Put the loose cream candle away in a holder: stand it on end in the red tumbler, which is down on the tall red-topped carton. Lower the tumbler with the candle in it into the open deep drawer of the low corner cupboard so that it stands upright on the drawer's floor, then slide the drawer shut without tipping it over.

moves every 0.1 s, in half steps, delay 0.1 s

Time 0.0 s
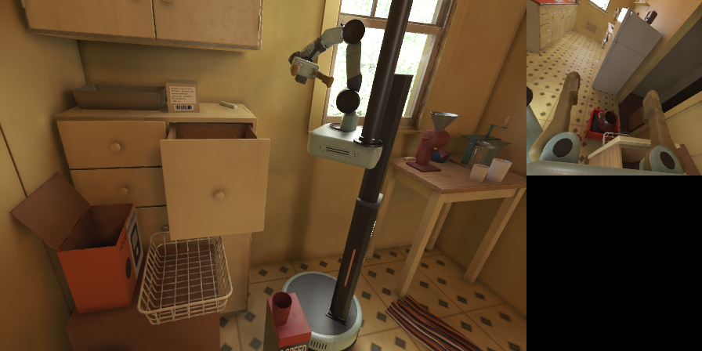C525 R535515444512517402404477485100e571481490

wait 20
R495502504505502505500
R486506510511504509496
R474512518518506518500
R462518527526510526493
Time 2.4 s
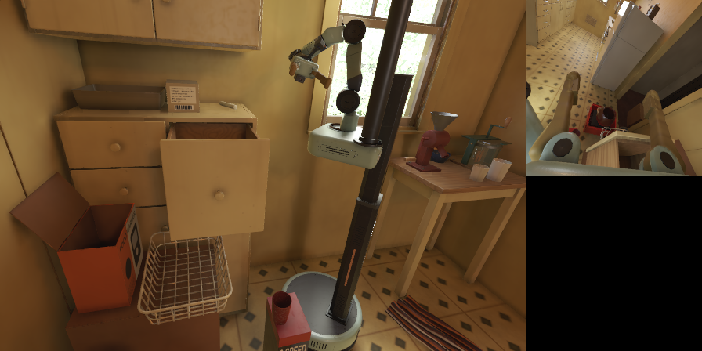C525 R532517446508525403405472485100e571481490

R448524537534516532500
R438528546539518537489
R432532554542520538500
R430536561544520538496
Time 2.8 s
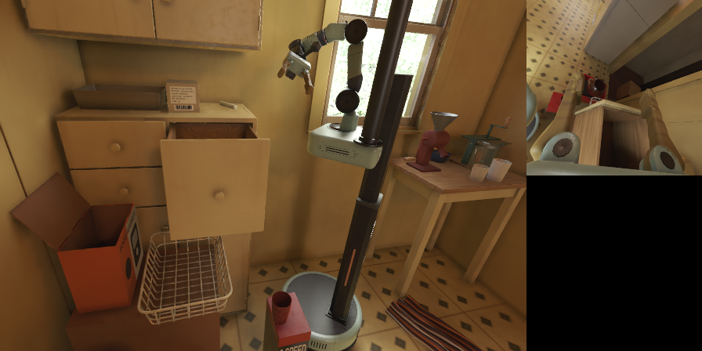C525 R519522455487549414413452486089e573480490

R432538569545520535500
R434540577548520532497
R439544586552518529500
R444546590553514527496
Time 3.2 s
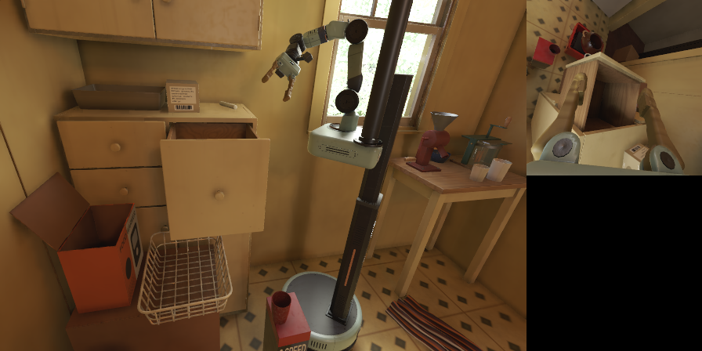C525 R505531471464569437424439477082e573480490

R450546597556512522500
R454546604559510519496
R459544607560506514500
R464542608561504510497
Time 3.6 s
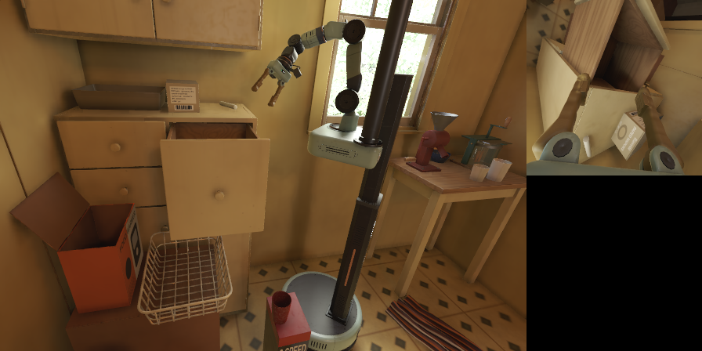C525 R495540492450581470431442457074e571481491

R466536609562500507500
R466528607562498505496
R462522602561496504500
R459516597561492502496
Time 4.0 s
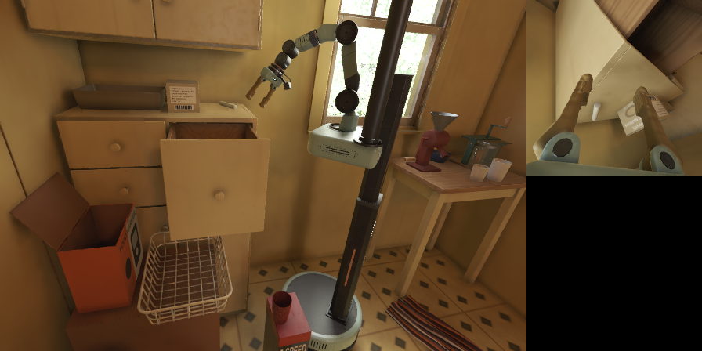C525 R488547514447584506434463435067e565482493

R452508586559490502500
R445502578554490501500
R445498563547490504500
R451496547538490504497
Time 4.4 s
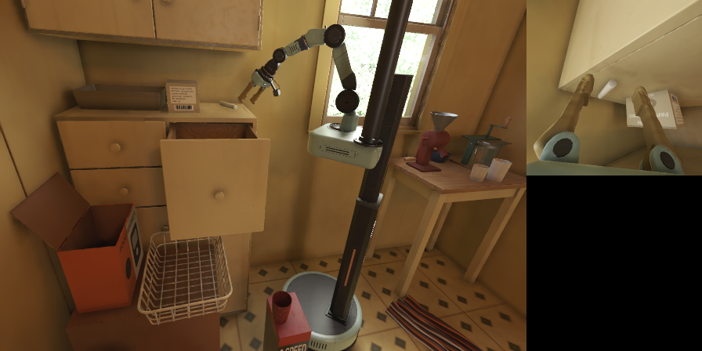C525 R477547530444577532440490421063e555485496

R465496531526492503500
R478496519515496502500
R490498509
R497500503504500501500
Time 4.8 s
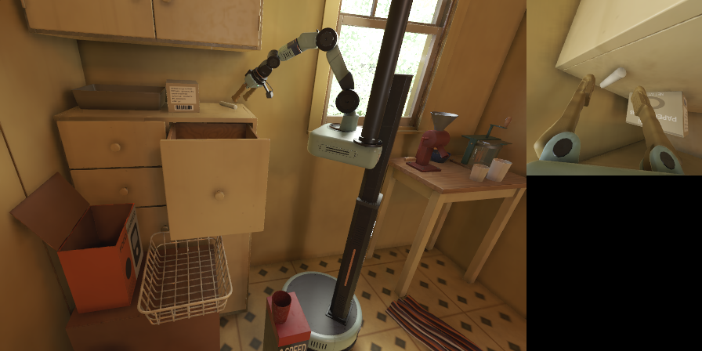C525 R471547535442571539443499418060e551487497

R500500500
hold
hold
hold
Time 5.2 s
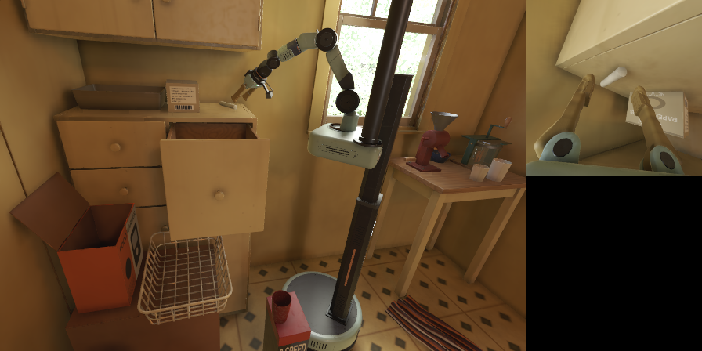C525 R471547535442571540443500418060e551487497

hold
R497504503
R491508505500500500493
R482516509
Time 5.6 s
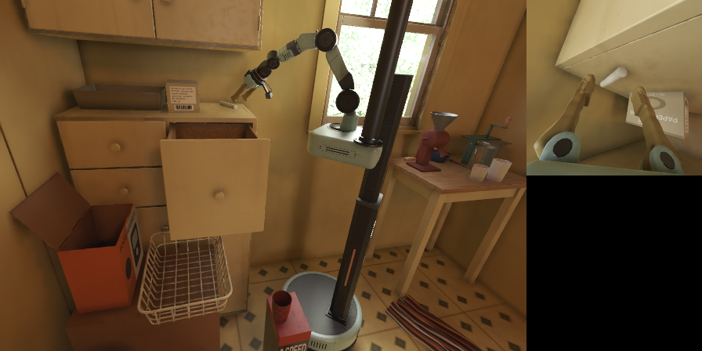C525 R470548535442571540443500418060e550488497

R476522511500500500488
R475526513
R477526513
R482522511
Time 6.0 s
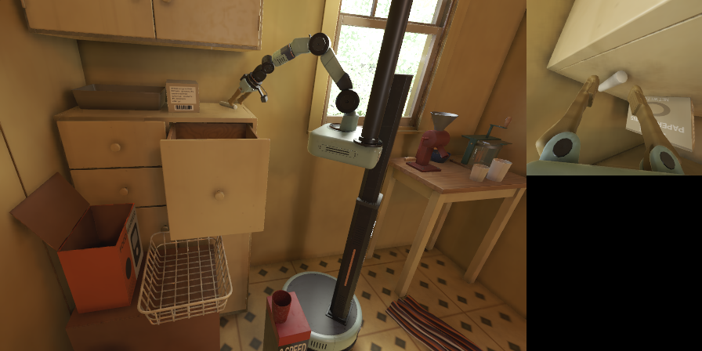C525 R465553538442571540443500418048e544492499

R490518507
R495512504
R498506501
hold
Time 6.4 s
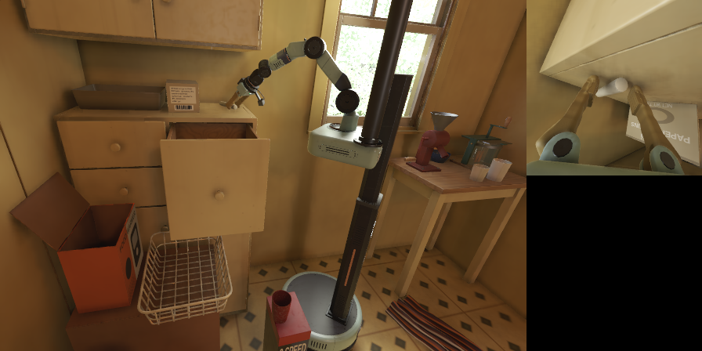C525 R463556539442571540443500418048e542494500

hold
hold
R501500502500500500466
hold
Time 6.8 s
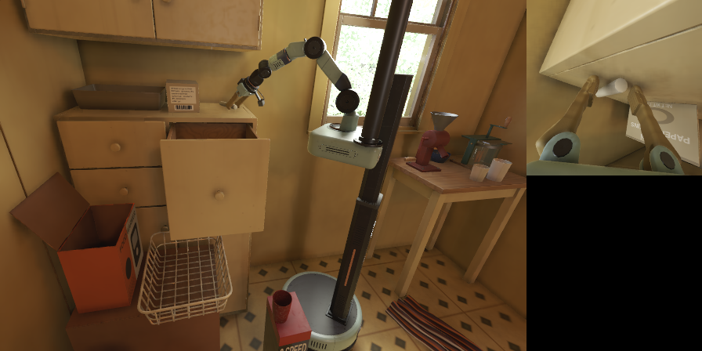C525 R463556539442571540443500418048e542494500

hold
R500500500
hold
hold
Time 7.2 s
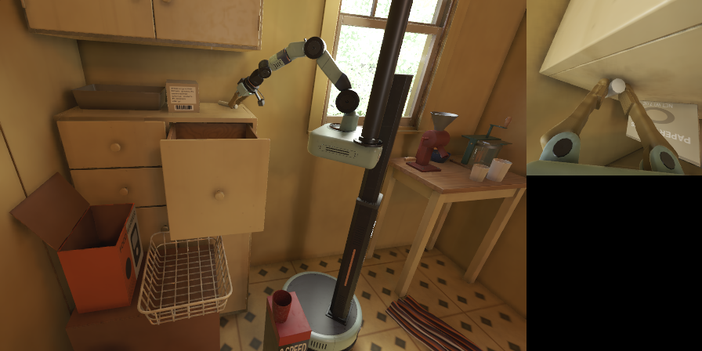C525 R463556539442570540443500418016e542494500

hold
hold
hold
hold
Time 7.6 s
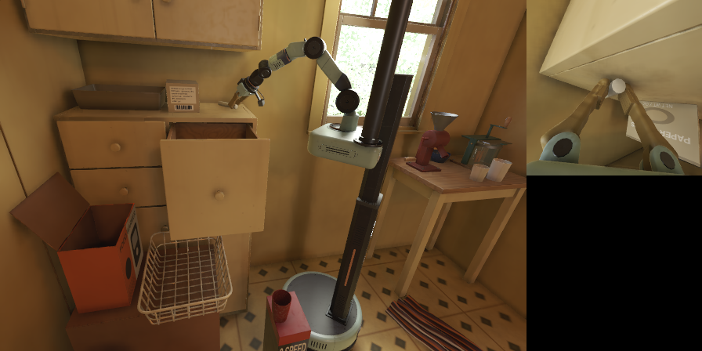C525 R463556539442570540443500418016e542494500

hold
hold
hold
hold
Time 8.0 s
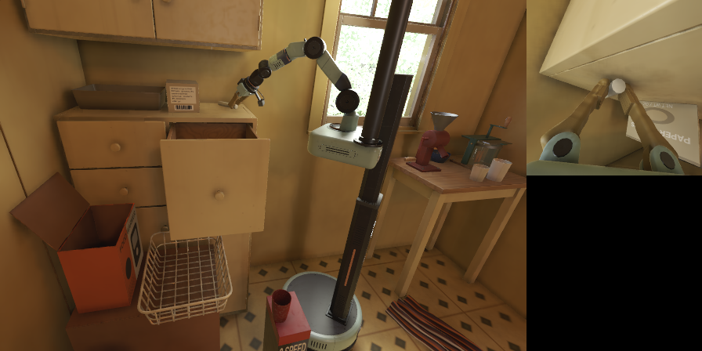C525 R463556539442570540443500418016e542494500

hold
hold
R502490499
R507480494
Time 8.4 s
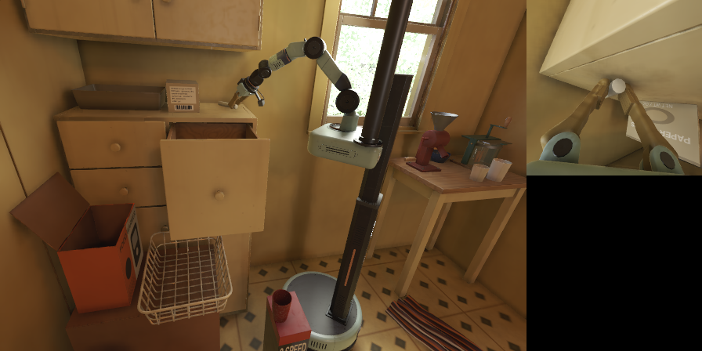C525 R464555539442571540443500418016e542494500

R518468484496500501500
R533458470492500500500
R549458447485500500500
R559466423480498503500
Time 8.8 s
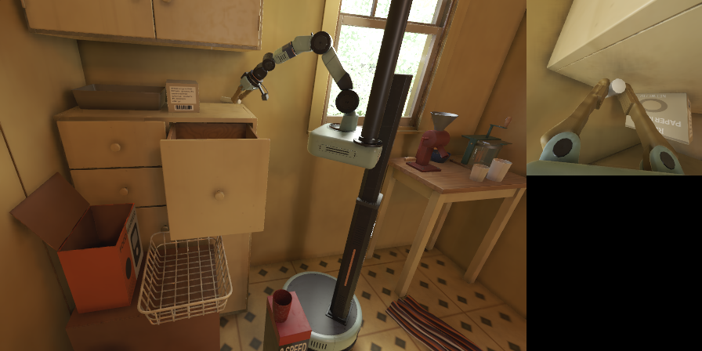C525 R470547532442573536443495418016e550487496

R562476404474496505500
R558484390469494509500
R548488381463494510500
R537486373462492513500
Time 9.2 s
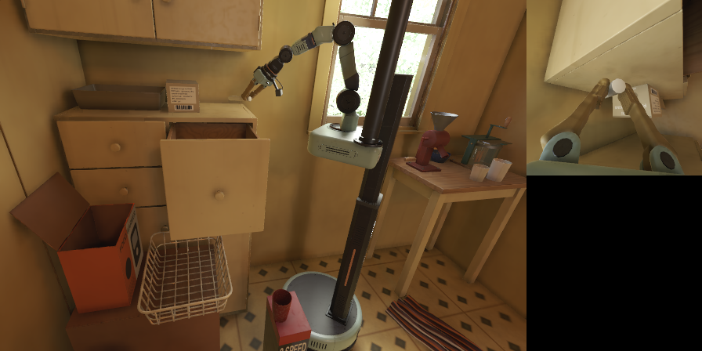C525 R482543510436574519447475419016e567481490

R528484370458492514500
R521480367456492514500
R514476365454490513500
R512474364451490512500
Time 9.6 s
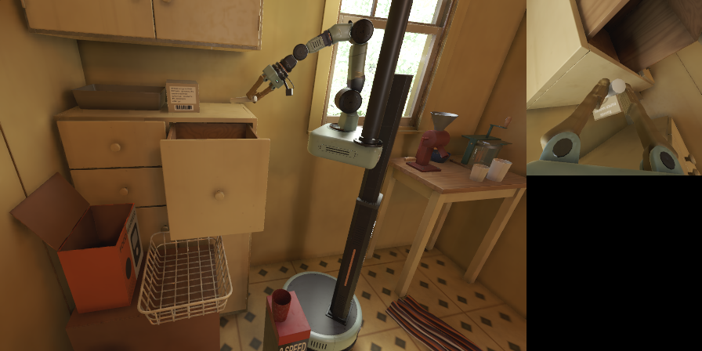C525 R487539484428569494455447428016e577480488

R512474364450492506500
R513476361448492500500
R517482360448492494500
R522488363451492489500
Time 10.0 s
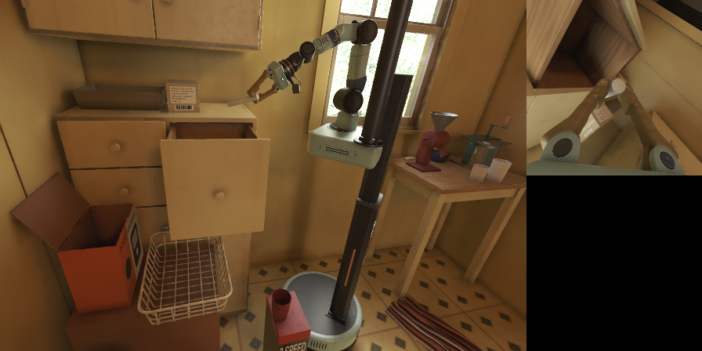C525 R490535456428562468458424450016e577480489

R529498365453494480500
R534510368455494473500
R540526375461494465500
R546540381466494462500
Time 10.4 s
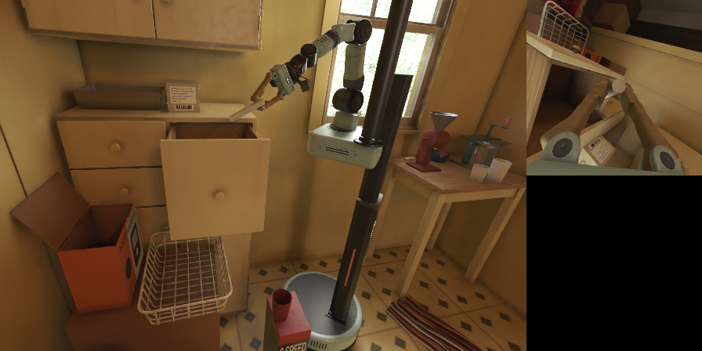C525 R496538429440561448444422472016e570481485

R552554390472496458500
R557564401475496455500
R559576415478498452500
R562588424482498451500
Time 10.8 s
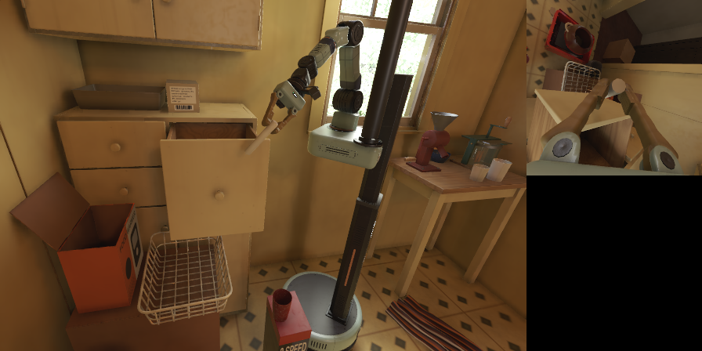C525 R507552408461566436422439484016e561484475

R564598438486500450500
R563604451490504449500
R562610468492508448500
R560612483492510450500
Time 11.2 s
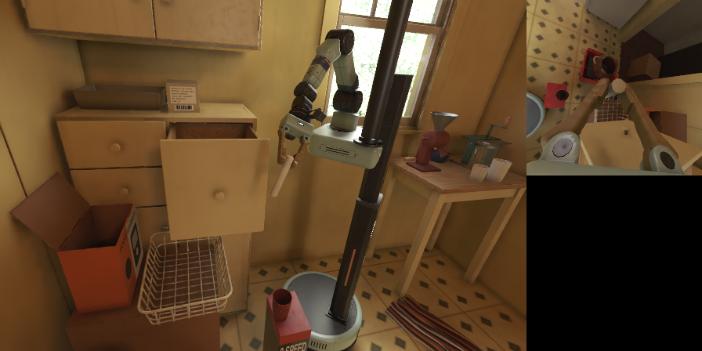C525 R520574398484571431405470491016e552493463

R553604496494512456500
R543590505496512464500
R532564510499510473500
R519540509500508484500
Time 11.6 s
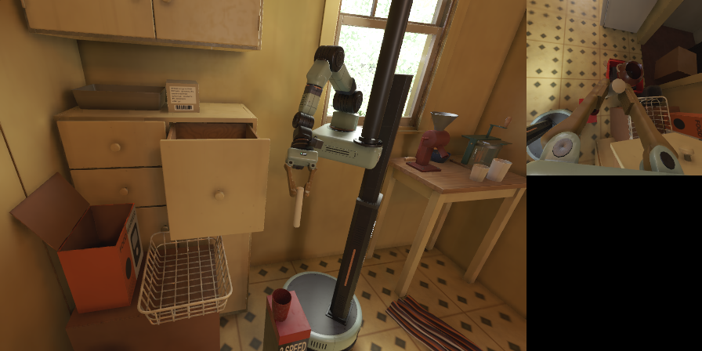C525 R529592397497571429400496500016e546504455

R510518506
R503506503
R501500502502500499500
hold
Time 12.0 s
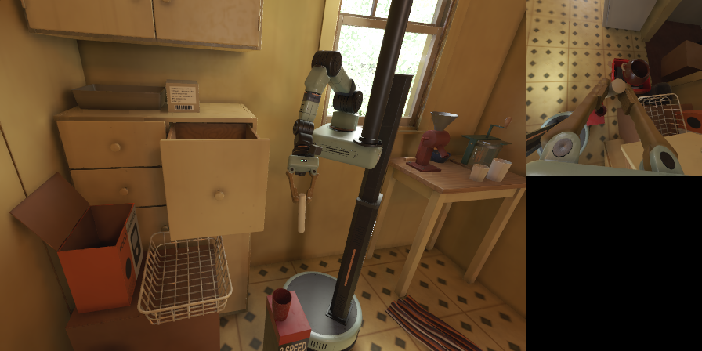C525 R530595398498571430400499502016e545506454

hold
hold
hold
R501502502
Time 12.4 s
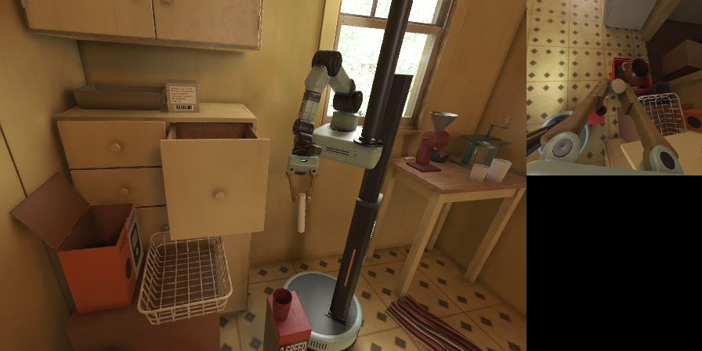C525 R530594398498571430400499502016e545506454

R501508502e500508500
R500516500e500518500
R500524500e500526500
R500532500e500534500
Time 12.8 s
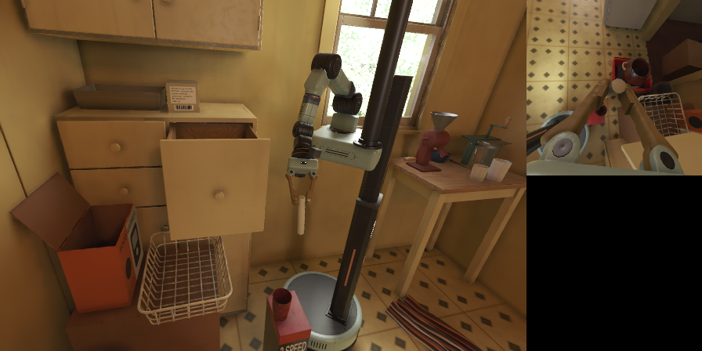C525 R530598398498571430400499501016e545509454

R500542500e500542500
R500548500e498548499
R501552502e497550497
R501546502e498546499
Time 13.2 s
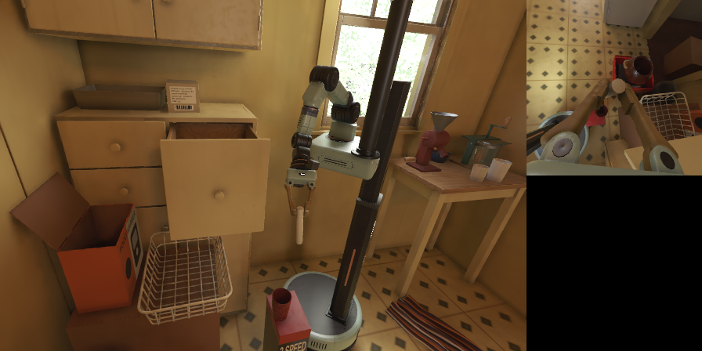C525 R530608398498571430400499501016e544519454

R500542500e500542500
R500540500e500542500
R500542500e500542500
R501542502e500542500
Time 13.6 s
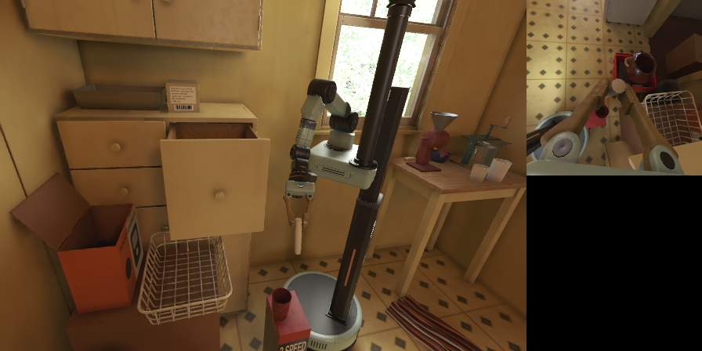C525 R530617398498571430400499501016e544528454

R501540502e500542500
R500542500e500542500
R500540500e500542500
R502538499e500540500
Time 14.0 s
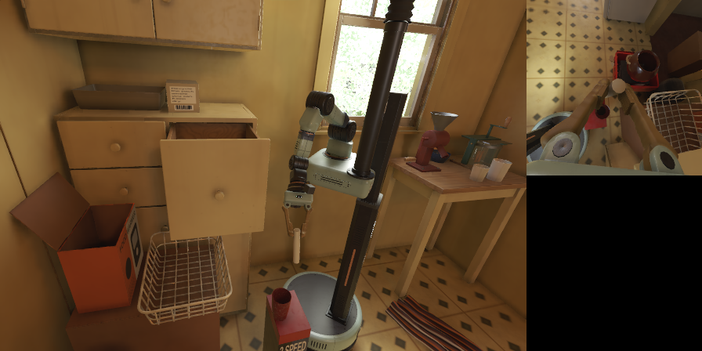C525 R530626398498571430400499501016e544537454

R501538502e500538500
R501538502e500540500
R500542500e500542500
R500540500e500542500
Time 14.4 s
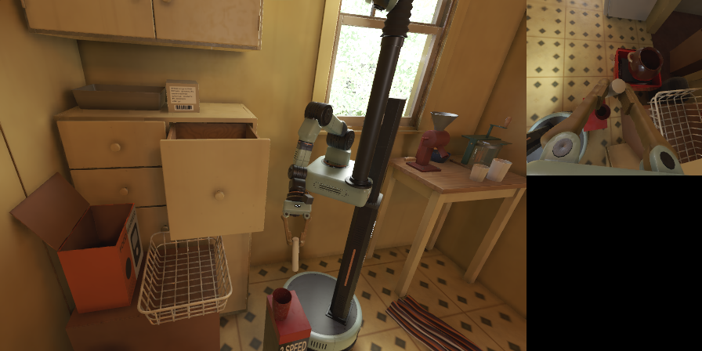C525 R530635398498571430400499501016e544545454

R500542500e500542500
R500542500e500542500
R501542502e500542500
R501540502e500540500
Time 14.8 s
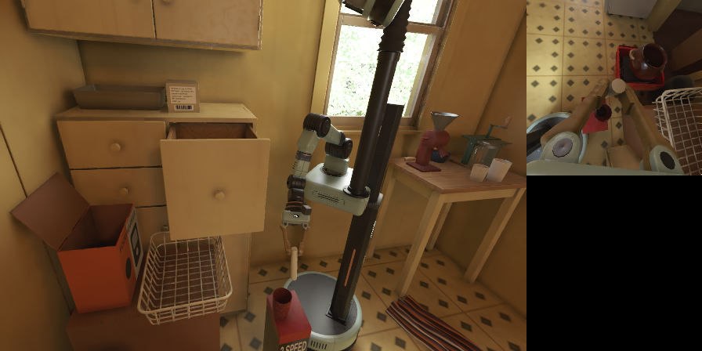C525 R530644398498571430400499501016e544554454

R500538500e500540500
R500536500e501538502
R500538500e501540502
R501542502e500542500
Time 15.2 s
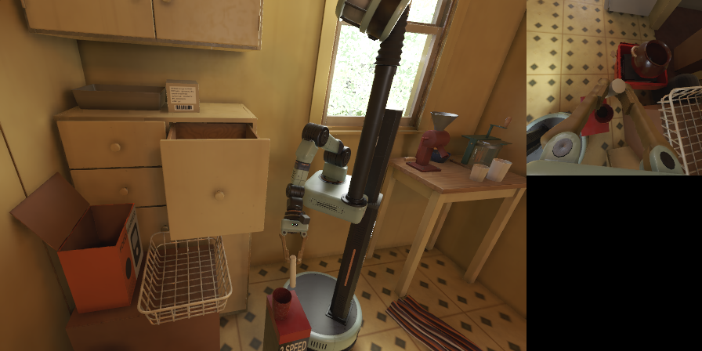C525 R530652398498571430400499501016e544563454

R500540500e500542500
R500538500e501538502
R500532500e503534503
R502524501e503526503
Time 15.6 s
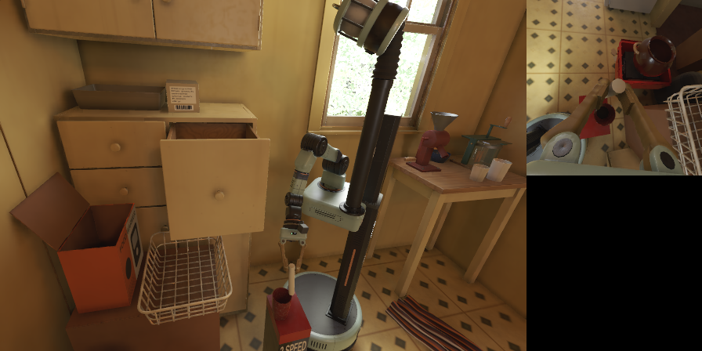C525 R530660398498571430400499501016e545571454

R502514501e502516501
R500506500
hold
hold
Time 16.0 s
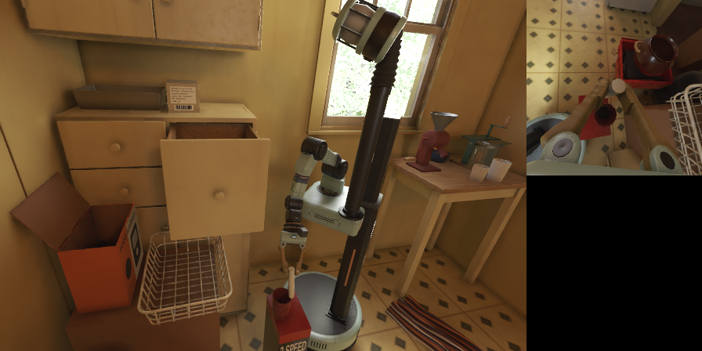C525 R530662398498571430400499502016e545573454

hold
R501502502
R498506509
R495514520501500498500
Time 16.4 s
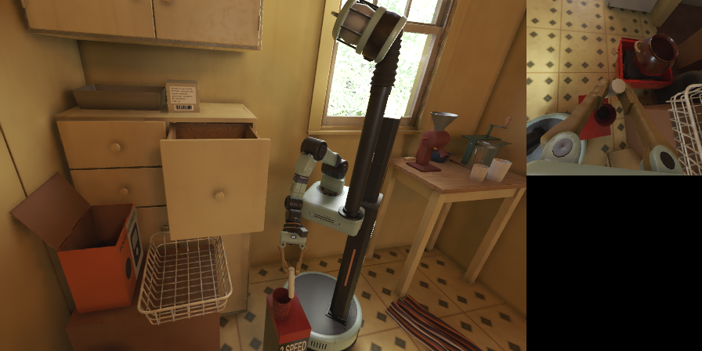C525 R530662399498571430400499501016e544573454

R491530534505500496500
R487544543505500496500
R487562543505500496500
R491576536505500496500
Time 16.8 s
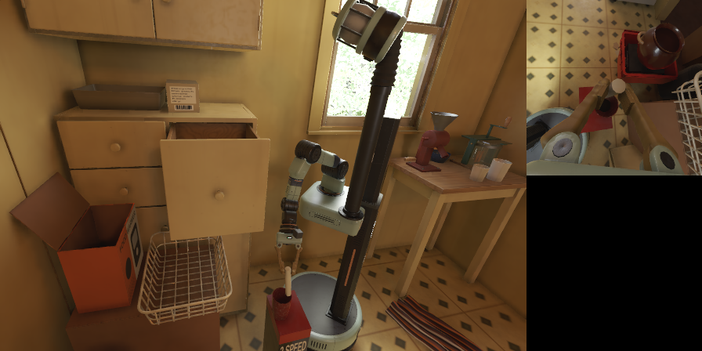C525 R528671407500573432400502501016e538579456

R494588522
R497592511
R502586506
R501576504
